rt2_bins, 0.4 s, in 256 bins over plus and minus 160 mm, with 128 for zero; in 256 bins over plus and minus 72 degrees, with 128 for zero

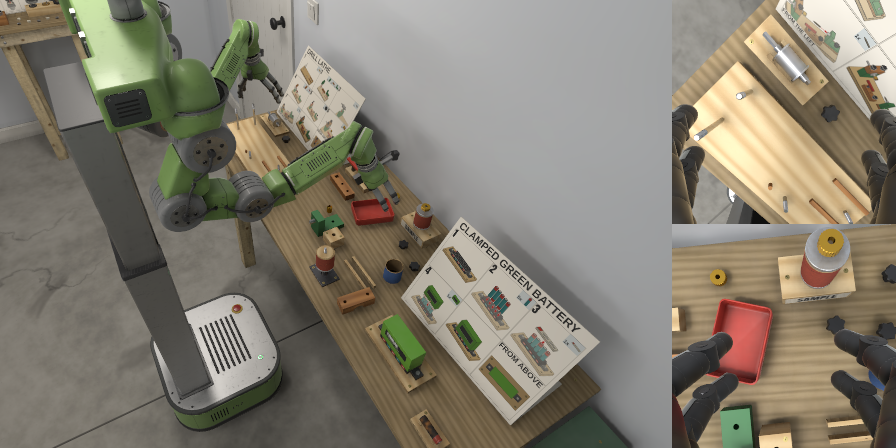R 570 -201 172, 42 -4 -91, -8 -100 0, 77, tips 19 -46 146, 18 46 147, -18 47 147, -18 -47 146. L 450 436 187, 17 11 -98, 72 -70 5, 126, tips 18 74 147, 18 -74 147, -18 -74 147, -18 74 147. Base. Camera -73 -978 1113, 36 57 -74, 87 -49 4

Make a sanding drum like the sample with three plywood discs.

0 128 128 128 128 128 128 99 128 128 128 128 128 128 128 128 128 128 128 128 128 128 128 128 128 128 0 128 128 128 128 128 128 128 128 128 128 128 128 161 206 128
